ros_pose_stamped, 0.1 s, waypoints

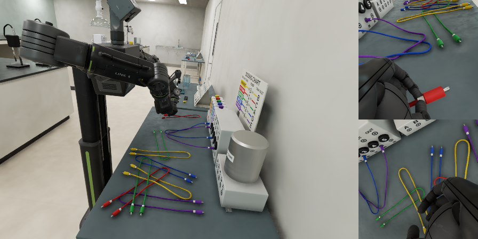R 328 -253 364, -24 92 -32, 43 -19 -88, 11, tips 14 23 91, 15 56 92, 5 37 62, -8 34 55, -18 33 50. L 293 365 41, -40 -20 -89, -46 89 0, 0, tips 15 -31 91, 16 -45 92, 5 -38 53, -8 -35 48, -18 -35 43. Base. Camera 405 -978 628, -1 91 -41, 99 6 9
right_pose: {position: {x: 0.3277, y: -0.2529, z: 0.3640}, orientation: {x: -0.772, y: -0.250, z: -0.034, w: 0.584}}
right_gripper: {position: 0.0108}
right_thumb: {thumb_x: 0.0145, thumb_y: 0.0231, thumb_z: 0.0905}
right_index: {index_x: 0.0146, index_y: 0.0562, index_z: 0.0916}
right_middle: {middle_x: 0.0051, middle_y: 0.0367, middle_z: 0.0624}
right_ring: {ring_x: -0.0082, ring_y: 0.0337, ring_z: 0.0554}
right_little: {little_x: -0.0181, little_y: 0.0333, little_z: 0.0498}
left_pose: {position: {x: 0.2935, y: 0.3654, z: 0.0414}, orientation: {x: 0.229, y: -0.945, z: 0.052, w: 0.226}}
left_gripper: {position: 0.0000}
left_thumb: {thumb_x: 0.0148, thumb_y: -0.0309, thumb_z: 0.0907}
left_index: {index_x: 0.0157, index_y: -0.0445, index_z: 0.0922}
left_middle: {middle_x: 0.0051, middle_y: -0.0380, middle_z: 0.0526}
left_ring: {ring_x: -0.0080, ring_y: -0.0347, ring_z: 0.0477}
left_little: {little_x: -0.0182, little_y: -0.0347, little_z: 0.0429}
base: {forward: 0.0000, left: 0.0000, turn_left: 0.000}

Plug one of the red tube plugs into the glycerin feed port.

right_pose: {position: {x: 0.3280, y: -0.2535, z: 0.3637}, orientation: {x: -0.773, y: -0.249, z: -0.035, w: 0.583}}
right_gripper: {position: 0.0102}
right_thumb: {thumb_x: 0.0149, thumb_y: 0.0227, thumb_z: 0.0904}
right_index: {index_x: 0.0146, index_y: 0.0554, index_z: 0.0919}
right_middle: {middle_x: 0.0046, middle_y: 0.0369, middle_z: 0.0622}
right_ring: {ring_x: -0.0088, ring_y: 0.0338, ring_z: 0.0553}
right_little: {little_x: -0.0178, little_y: 0.0333, little_z: 0.0506}
left_pose: {position: {x: 0.2935, y: 0.3653, z: 0.0422}, orientation: {x: 0.229, y: -0.945, z: 0.054, w: 0.227}}
left_gripper: {position: 0.0007}
left_thumb: {thumb_x: 0.0152, thumb_y: -0.0374, thumb_z: 0.0882}
left_index: {index_x: 0.0175, index_y: -0.0383, index_z: 0.0887}
left_middle: {middle_x: 0.0051, middle_y: -0.0373, middle_z: 0.0532}
left_ring: {ring_x: -0.0090, ring_y: -0.0357, ring_z: 0.0467}
left_little: {little_x: -0.0177, little_y: -0.0341, little_z: 0.0433}
base: {forward: -0.0001, left: -0.0002, turn_left: 0.000}
